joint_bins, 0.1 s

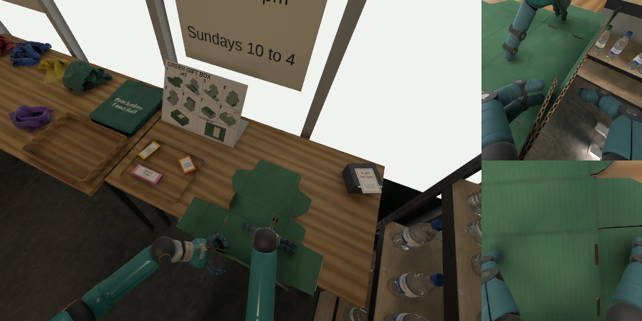R joints 55 -6 -1 61 -6 -85 109, 617 -64 2, 36 0 -93, 0 -100 0, 126, tips 0 -97 131, 12 102 130, -12 103 128. L joints 24 21 -18 104 51 -66 60, 479 44 29, 39 -67 -62, -86 -50 0, 47, tips 0 32 129, 12 -31 130, -12 -32 130. Torso joints 483. Base. Camera 332 -70 904, 51 23 -83, 44 -90 2

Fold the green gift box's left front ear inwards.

128 128 128 128 128 128 128 255 128 128 128 128 128 128 128 128 128 132 133 134 127 134 124 128 93 128 128 128 128 128 128 128 128 128 128 128 128 128
